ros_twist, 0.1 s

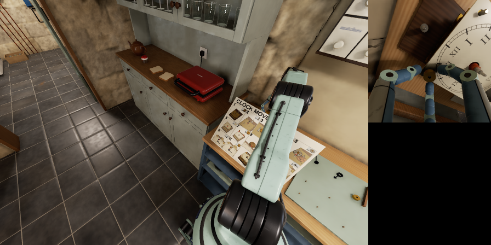R 174 -669 908, 1 1 -100, -2 100 1, 36, tips 0 -26 147, 22 13 146, -22 13 146. Base. Camera 32 159 1529, 51 -42 -75, -64 -77 0

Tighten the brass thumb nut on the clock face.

twist: {linear: {x: 0.000, y: 0.000, z: 0.000}, angular: {x: 0.00, y: 0.00, z: 0.00}}
gripper: {position: 0.036}
thumb: {thumb_x: 0.000, thumb_y: 0.000, thumb_z: 0.000}
index: {index_x: 0.000, index_y: 0.000, index_z: 0.000}
middle: {middle_x: 0.000, middle_y: 0.000, middle_z: 0.000}
cmd_vel: {linear: {x: 0.000, y: 0.000}, angular: {z: 0.00}}
